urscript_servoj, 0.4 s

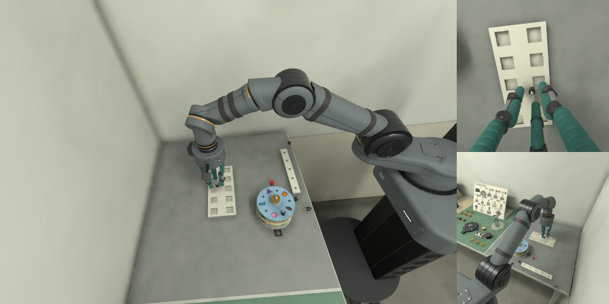R joints 24 -17 54 62 -21 75 26, 680 -116 48, 0 -1 -100, 80 60 0, 31. Torso joints 748. Base. Camera 597 338 711, 3 -67 -74, -100 5 -9
servoj([0.4102, -0.3028, 0.9470, 1.0817, -0.3725, 1.3076, 0.4575])
rq_move(194)
set_torso([0.748])
set_base([0.000, 0.000, 0.0000])

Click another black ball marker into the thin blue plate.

servoj([0.4182, -0.3117, 0.9672, 1.1108, -0.3512, 1.2464, 0.4801])
set_base([0.000, 0.000, -0.0001])
